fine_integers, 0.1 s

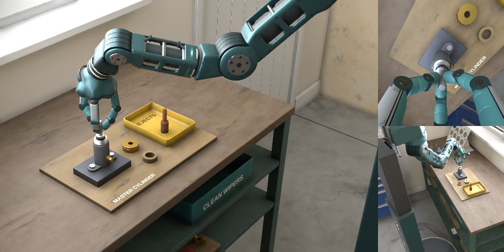R 569 270 149, 0 0 -100, -99 13 0, 5, tips 0 -10 152, 11 6 151, -9 5 152. Base. Camera -173 1355 979, 35 -77 -54, -90 -43 2
56922,27019,14892,-20755,23541,-43,546,0,-1031,15161,1117,645,15142,-856,494,15213,0,0,0

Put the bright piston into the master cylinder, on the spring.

56982,26946,14381,-20749,23533,-47,557,0,604,14242,-998,-564,13721,1357,-814,13601,2,0,-4
